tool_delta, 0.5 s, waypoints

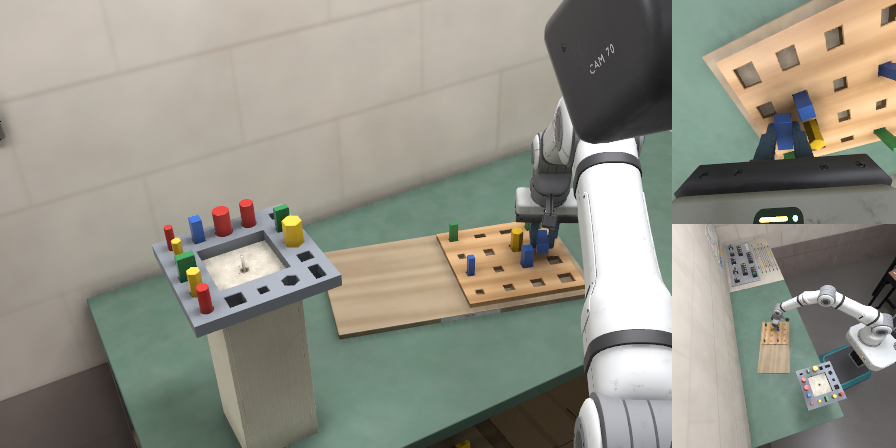R 330 902 1225, 2 98 21, -99 0 12, 21. Camera 1738, -4 56 83, 100 7 0

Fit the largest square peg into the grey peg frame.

R511517461492500462492
